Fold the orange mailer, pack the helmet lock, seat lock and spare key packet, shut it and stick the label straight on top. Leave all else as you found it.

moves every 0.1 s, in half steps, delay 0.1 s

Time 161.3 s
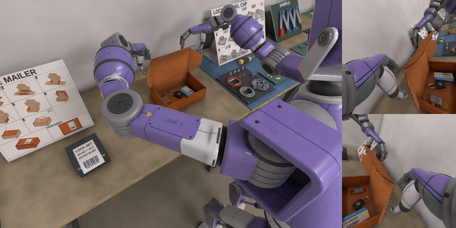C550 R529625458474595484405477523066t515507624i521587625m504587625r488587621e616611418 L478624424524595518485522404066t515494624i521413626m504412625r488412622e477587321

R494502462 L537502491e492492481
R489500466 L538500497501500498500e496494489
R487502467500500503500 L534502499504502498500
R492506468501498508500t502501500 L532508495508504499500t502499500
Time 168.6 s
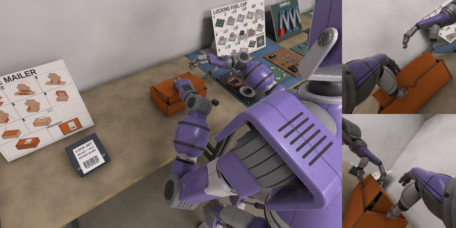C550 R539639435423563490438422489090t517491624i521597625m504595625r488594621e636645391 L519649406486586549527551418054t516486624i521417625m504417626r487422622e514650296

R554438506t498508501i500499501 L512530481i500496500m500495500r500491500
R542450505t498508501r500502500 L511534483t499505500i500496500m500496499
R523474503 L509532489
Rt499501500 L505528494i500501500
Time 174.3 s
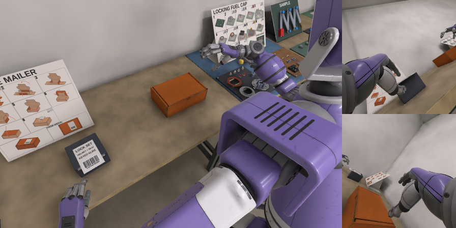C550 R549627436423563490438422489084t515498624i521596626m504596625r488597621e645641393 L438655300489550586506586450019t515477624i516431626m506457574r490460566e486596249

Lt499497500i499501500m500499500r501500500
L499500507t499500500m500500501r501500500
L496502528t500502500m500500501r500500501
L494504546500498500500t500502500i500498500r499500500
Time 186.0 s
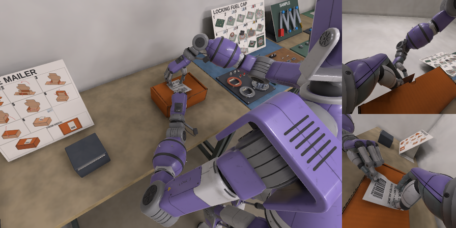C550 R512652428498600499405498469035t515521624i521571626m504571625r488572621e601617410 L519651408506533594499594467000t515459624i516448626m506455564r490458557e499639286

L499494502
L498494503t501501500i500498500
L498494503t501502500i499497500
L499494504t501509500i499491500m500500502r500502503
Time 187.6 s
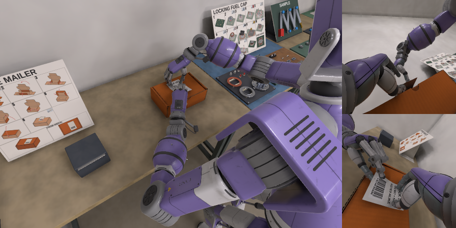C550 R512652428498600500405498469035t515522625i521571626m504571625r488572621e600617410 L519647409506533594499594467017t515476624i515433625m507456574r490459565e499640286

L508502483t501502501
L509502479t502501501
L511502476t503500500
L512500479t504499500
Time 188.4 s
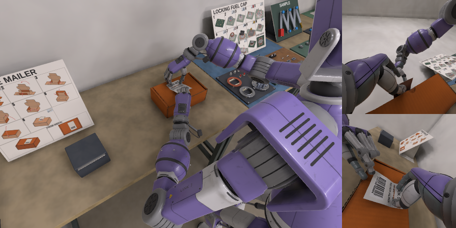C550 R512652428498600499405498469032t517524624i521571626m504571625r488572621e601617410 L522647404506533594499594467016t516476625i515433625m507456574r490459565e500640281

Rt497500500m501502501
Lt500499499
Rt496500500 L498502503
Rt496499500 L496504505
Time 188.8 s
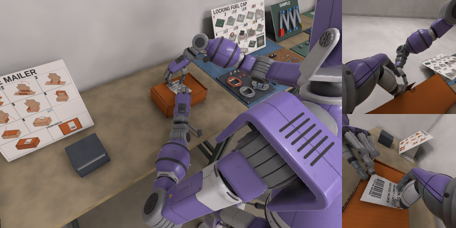C550 R512652428498600499405498469032t517524624i521571626m504571625r488572621e601617410 L522647404506533594499594467015t515474625i515433625m507456574r490459565e500640281

Rt495499500
hold
Rt495499500
Rm500503501
R503514502t494498500 L505494486e495494486
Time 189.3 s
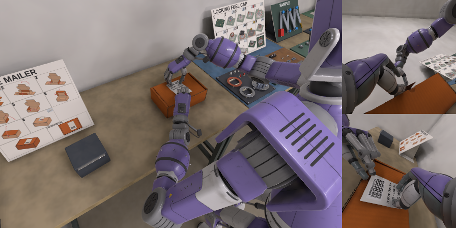C550 R512652428498600499405498469033t516523624i521571626m504571625r488572621e601617410 L522647404506533594499594467014t515474624i515433625m507456574r490459565e500640281

R503496502 L516484459
R513488487m499503501 L522472436
R526488460500498500500t499499500 L520462425
R528504454t503500500m500499499 L517464429
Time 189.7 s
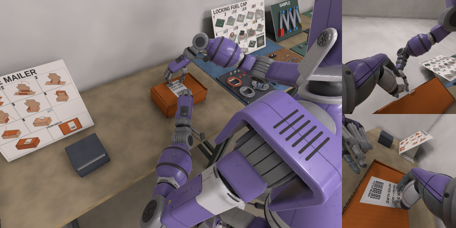C550 R513651427498600499405498469035t511522624i521571626m504573626r488572621e602618410 L524644396506533594499594467014t515474624i515433625m507456574r490459565e500638273

R515520474500498500500t504500500m500498499 L512472449
R504524495 L506484472
Rm500499500
R502504501
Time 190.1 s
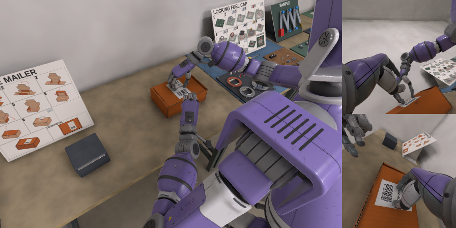C550 R516652421498600500405498468035t514522624i521571626m504572625r488572621e607622410 L527638385506533594499594467014t515474624i515433625m507456574r490459565e500633262

R502488501t501501501 L499502502
R511482486
R527488458
R532508452
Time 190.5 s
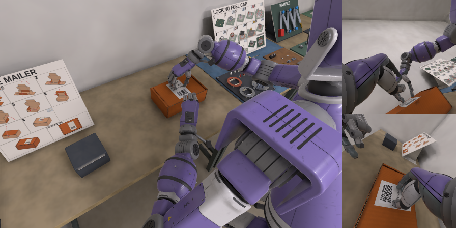C550 R517650420498600499405498468034t515522625i521571626m504572625r488572621e608621410 L527638385506533594499594467014t515474624i515433625m507456574r490459565e499633262

R518524473
R503526492
hold
R500502500
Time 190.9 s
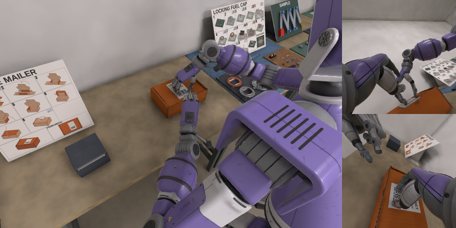C550 R521652413498600500405498468034t516522625i521571626m504572625r488572621e613625409 L527638385506533594499594467014t515474624i515433625m507456574r490459565e499633262

R500486500t499500499
R512460504499500502500 L500500500
R532432507
R556422513
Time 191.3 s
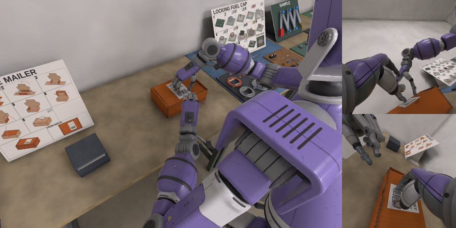C550 R522649413498600499405498468034t515522624i521571626m504572625r488572621e613624410 L527638385506533594499594467014t515474624i515433625m507456574r490459565e500633262

R575430518
R579440518
R567452514
R545468510
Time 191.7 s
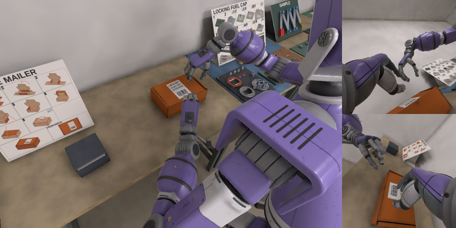C550 R536634417498600500405498468034t515522624i521571626m504572625r488572621e623619414 L527638385506533594499594467014t515474624i515433625m507456574r490459565e499633262

R519486505
hold
R500500500
hold
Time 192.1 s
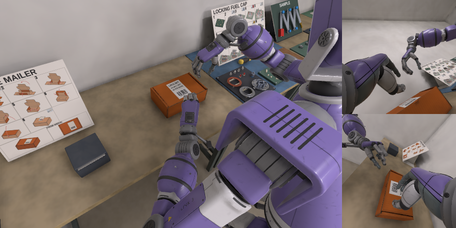C550 R542630418498600499405498468035t515522624i521571626m504572625r488572621e628618416 L527638385506533594499594467014t515474624i515433625m507456574r490459566e499633262

hold
hold
L501500498
hold
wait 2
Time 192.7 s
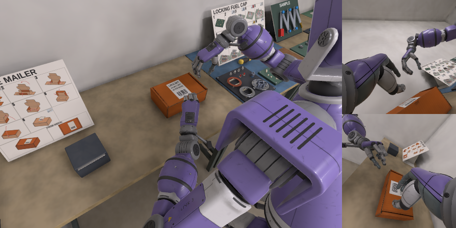C550 R542630418498600499405498468035t515522624i521571626m504572625r488572621e628618416 L527638384506533594499594467014t515474624i515433625m507456574r490459565e500633262

R510494500t500497501i500503500m500503500r500503500 L492492494t499503500i500497500
R520488500 L484484488
R526486500t500495500i500505500m500505500r500505500 L480482487t500505500i500495500
R526486500t500498500i500502500m500502500r500502500 L480482487t500503500i500497500
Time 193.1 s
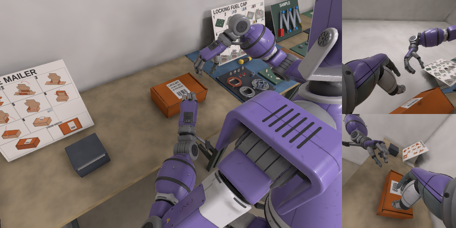C550 R545628418498600499405498468040t515519625i521574626m504574625r488575621e629617416 L525635383506533594499594467018t515476624i515430625m506456574r490459565e498631261

R526486500t500495500i500504500m500504500r500504500 L480482487t500505500i500495500
R526486500t500498500i500502500m500502500r500502500 L480482487t500502500i500498500e480470490
R524486498t500495500i500505500m500505500r500505500 L481484488t500505500i500495500e482470491
R524486498t500499500i500502500m500502500r500502500 L481484488t500502500i500498500e485470491
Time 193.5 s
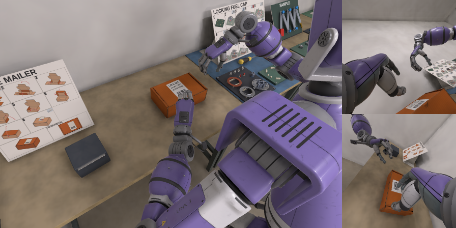C550 R550625418498600499405498468048t515515625i521578626m504578625r488579621e633616416 L521632380506533594499594467025t515480624i515426625m506456574r490459565e495625258

R526486500t500494500i500506500m500505500r500506500 L481482488t500506500i500495500
R526486500t501498500i500502500m500502500r500502500 L481484488t500502500i500498500
R526486500t501494500i500506500m500506500r500506500 L480482487t500506500i500494500
R526486500t500498500i500502500m500502500r500502500 L480482487t500502500i500498500
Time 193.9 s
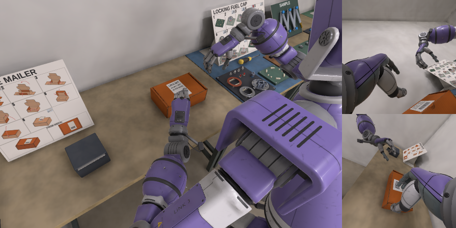C550 R556622418498600499405498468057t515511625i521583626m504583625r488583621e638615416 L517628377506533594499594467031t515485624i515421625m506456574r490459565e491618256

R524486498t500494500i500506500m500506500r500506500 L481484488t500506500i500494500
R524484498t500497500i500502500m500502500r500502500 L481482488t500502500i500498500
R524486498t500494500i500506500m500506500r500506500 L480482487t500506500i500494500
R524486498r500504500 L481484488
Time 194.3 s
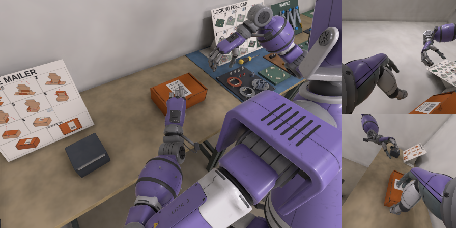C550 R561619417498600499405498468067t515506625i521588626m504588625r488589622e642613416 L513624374506533594499594467039t514490624i515416626m506456574r490459565e488611254

R516492499 L488490493
hold
L500500500
hold
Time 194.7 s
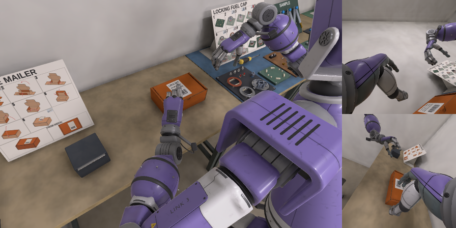C550 R564617417498600499405498468075t515502625i521592626m504592625r488592622e645612416 L511622373506533594499594467044t514494624i515412626m506456574r490459565e487606253

hold
hold
hold
hold
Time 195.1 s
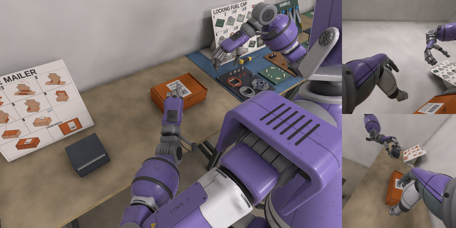C550 R564617417498600499405498468075t515502625i521592626m504592625r488592622e645612416 L511622373506533594499594467045t514494624i515412626m506456574r490459566e487607253

hold
hold
hold
hold
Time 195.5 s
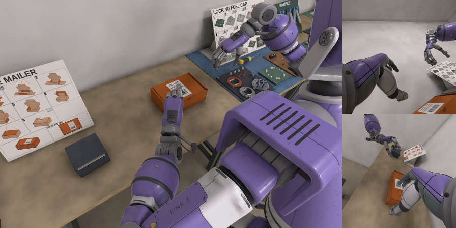C550 R564617417498600499405498468075t515502625i521592626m504592625r488592622e645612416 L511622373506533594499594467045t514494624i515412626m506456574r490459565e487607253

done
